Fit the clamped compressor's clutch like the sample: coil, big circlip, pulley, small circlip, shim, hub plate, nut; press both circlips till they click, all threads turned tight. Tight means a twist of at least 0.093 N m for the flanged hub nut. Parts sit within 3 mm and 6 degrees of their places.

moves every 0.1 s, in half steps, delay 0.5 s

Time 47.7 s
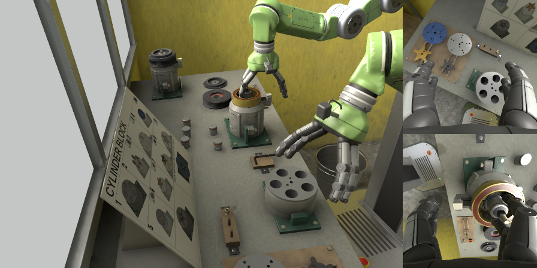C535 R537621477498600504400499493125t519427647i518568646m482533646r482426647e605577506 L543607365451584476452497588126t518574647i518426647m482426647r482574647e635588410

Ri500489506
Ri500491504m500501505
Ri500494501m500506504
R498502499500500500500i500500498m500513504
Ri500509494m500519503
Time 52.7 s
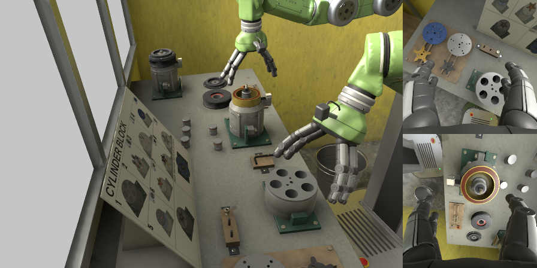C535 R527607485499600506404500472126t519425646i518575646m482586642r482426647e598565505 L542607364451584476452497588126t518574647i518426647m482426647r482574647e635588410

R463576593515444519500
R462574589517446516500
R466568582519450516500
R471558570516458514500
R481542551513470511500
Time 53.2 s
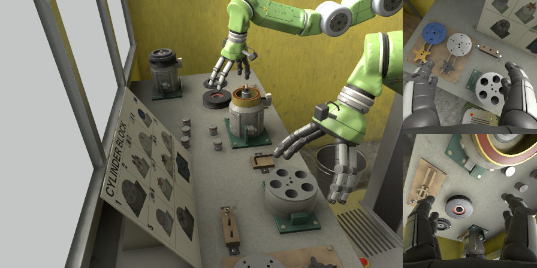C535 R512624510479597509435493424126t519426647i518574646m482575646r482426647e600578514 L542607364451584476452497588126t518574647i518426647m482426647r482574647e635588411

R490526532508482508500
R497512513
R501504504502498501500
hold
hold
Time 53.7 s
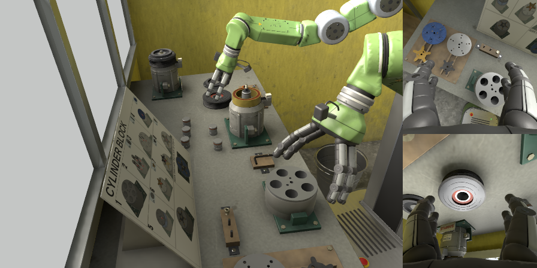C535 R503639529465593510469498405126t519426646i518574646m482574647r482426647e602584518 L542607365451584476452497588126t518574647i518426647m482426647r482574647e635588411

R502498499
hold
hold
R502498499
hold
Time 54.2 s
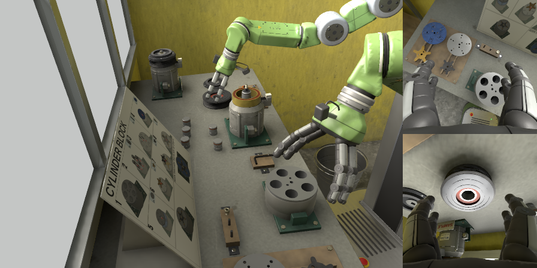C535 R502642532463592511474501403126t519426646i518574646m482574647r482426647e602586519 L542607364451584476452497588126t518574647i518426647m482426647r482574647e635588411

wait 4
R504512501499500502500
R507526502
R507534504499502502500
R505534503501502502500
R502530501
R502526499e500502500
R502514499e500498500
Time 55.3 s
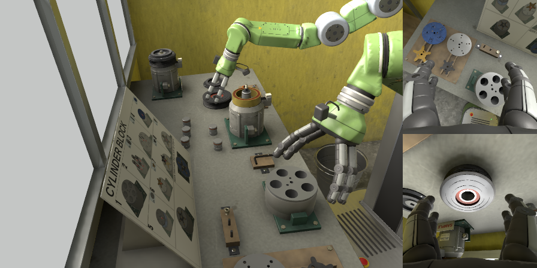C535 R502643532462592510474500403126t519426646i518574646m482574647r482426647e603586519 L542607364451584476452497588126t518574647i518426647m482426647r482574647e635588411

Re500498500
hold
hold
Rt500503500i500496501m500497500r500503500
Rt500509500i500490501m500491500r500509500
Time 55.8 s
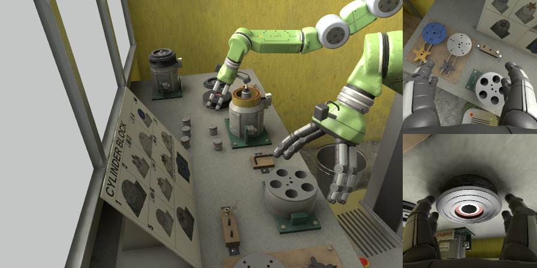C535 R503651532461592511474500404126t519426646i518574646m482574647r482426647e604588519 L542607364451584476452497588126t518574647i518426647m482426647r482574647e635588411

Rt500512500i500487500m500488500r500512499
Rt500510500i500489500m500489500r500510499
Rt500504500i500489499m500489499
Rt500501502i500493502m500494502r500507502
Rt500513503i500476502m500477502r500525503
Rt500527503i500461499m500461500r500543500
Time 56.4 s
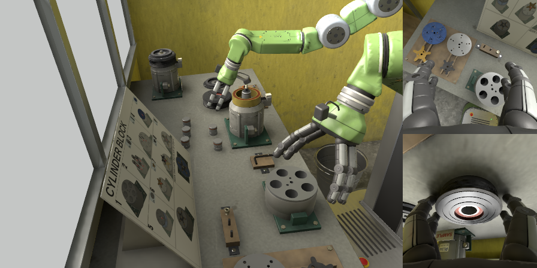C535 R503651532461591511474500404118t519433647i518567647m482568647r482432647e604588519 L542607364451584476452497588126t518574647i518426647m482426647r482574647e635588411

Rt500530502i500456497m500456498r500548498
hold
Ri500456497
hold
hold
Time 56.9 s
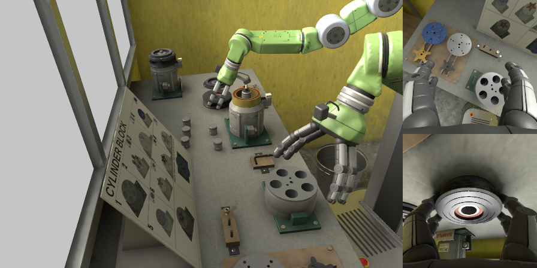C535 R503651532461592511474500404106t519437648i518559647m482560647r482438647e604588519 L542607364451584476452497588126t518574647i518426647m482426647r482574647e635588411

R502492499
R504484499
R512466497
R520446488
R517426472
R516408454501502504500
R512398437
R507396428501504502500
R507398426
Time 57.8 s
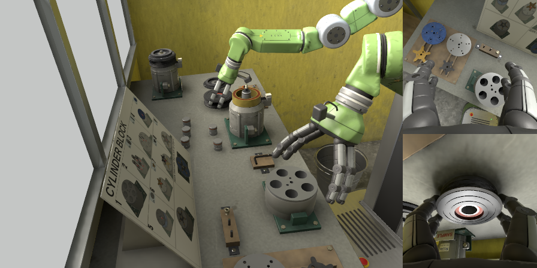C535 R504649532462592510474500404105t519438648i518559647m482560647r482438647e605588519 L541608365451584476452497588126t518574647i518426647m482426647r482574647e635588411

R507398426501502502500e486464481 Le498502499
R509398425499502502500
R510398423499504502500
R511404418501504502500
R509414412501504502500
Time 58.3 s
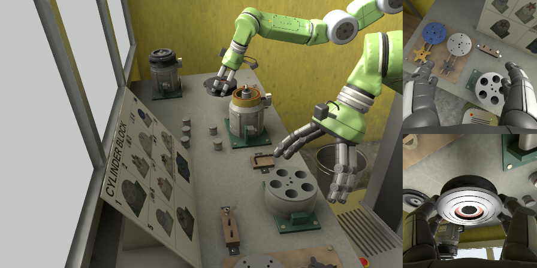C535 R508629518462592512471500404105t519438648i518559647m482560647r482438647e608584516 L542607365451584476452497588126t518574647i518426647m482426647r482574647e635588411

R511442410
R511468412498502501500
R510490431e489488474 Le498502499
R508494454e491494484
R507496479501500502500e495498491
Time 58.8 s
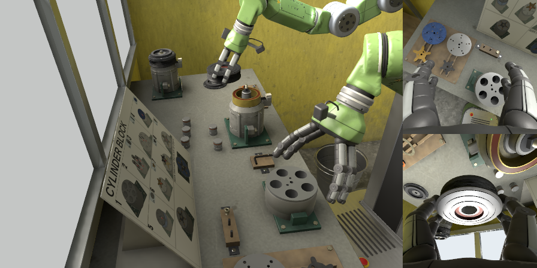C535 R509607498461591513469500405105t519438648i518559647m482560647r482438647e605576510 L542607365451584476452497588126t518574647i518426647m482426647r482574647e635588411

Re495498497
hold
R504490501
Rt499527501i501455497m501456498r501547498
hold
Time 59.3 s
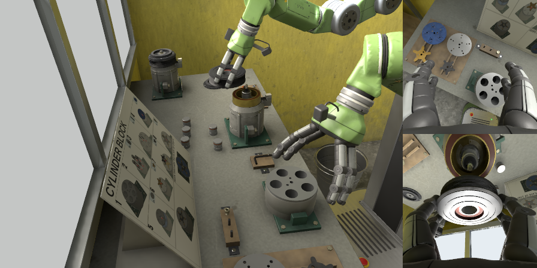C535 R511604481462592513467500406105t519438648i518559647m482560647r482438647e601572503 L542608364451584476452497588126t518574647i518426647m482426647r482574647e635588411

hold
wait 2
R521488494
R540488487500500500500
R559490480499500498500
R566490478499500498500
